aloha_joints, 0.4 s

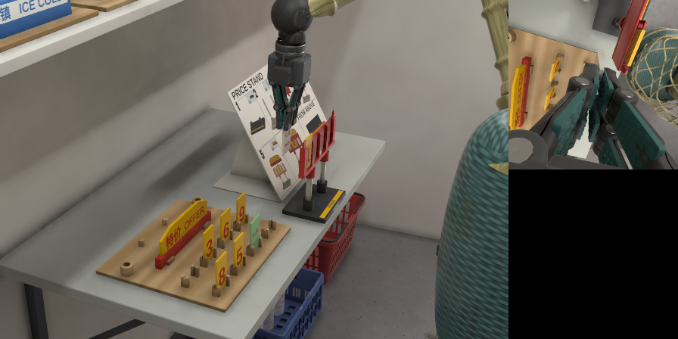R joints 155 27 43 115 -38 -67 139, 584 -76 266, 0 2 -100, -100 -7 0, 3. Torso joints 499. Base. Camera -29 1239 866, 42 -79 -45, -88 -47 2
[2.712, 0.464, 0.755, 2.013, -0.670, -1.178, 2.434, 0.03, 0.499, 0.000, 0.000, 0.000]

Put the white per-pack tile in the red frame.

[2.807, 0.626, 0.673, 2.043, -0.718, -1.295, 2.343, 0.00, 0.499, 0.000, 0.000, 0.000]
